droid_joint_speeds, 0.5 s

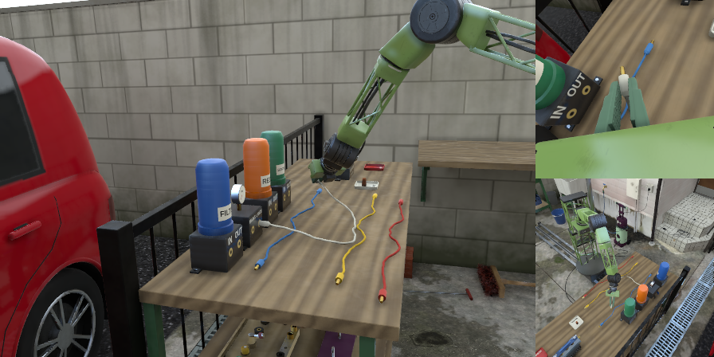R joints 10 63 84 57 -30 -34, 1118 -292 88, 61 -53 -58, -65 -76 0, 13. Torso joints 778. Base. Camera 448 1116 492, 51 -82 -24, -85 -52 -3

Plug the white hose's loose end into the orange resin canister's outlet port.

[-0.02, -0.12, 0.29, -1.32, 0.03, 0.82, 1.00, 0.000, 0.000, 0.000, 0.000]
